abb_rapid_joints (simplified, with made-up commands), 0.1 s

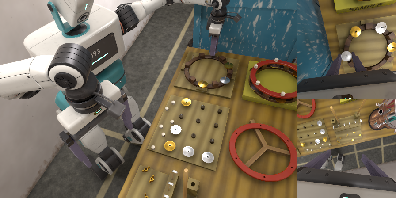R joints 140 29 -118 76 -49 101 -140, 470 -200 318, 0 0 -100, 0 -100 0, 128. L joints 127 101 -117 104 -94 100 -154, 317 547 62, 0 0 -100, 37 -93 0, 43. Torso joints 245. Base. Camera 782 -298 820, -50 41 -76, 72 69 -11
T_ROB_R: MoveAbsJ [139.7,29.4,-117.6,76.5,-49.4,100.7,-139.6], v10, fine, tool0;
T_ROB_R: g_MoveTo 128.0;
T_ROB_L: MoveAbsJ [126.9,101.3,-117.3,104.3,-94.5,100.3,-154.1], v10, fine, tool0;
T_ROB_L: g_MoveTo 42.5;
Set_torso [244.9];
Set_base [0.0,0.0,0.0];

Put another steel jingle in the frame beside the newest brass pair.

T_ROB_L: MoveAbsJ [125.2,101.7,-118.7,104.4,-95.1,97.2,-154.2], v100, fine, tool0;
T_ROB_L: g_MoveTo 39.5;
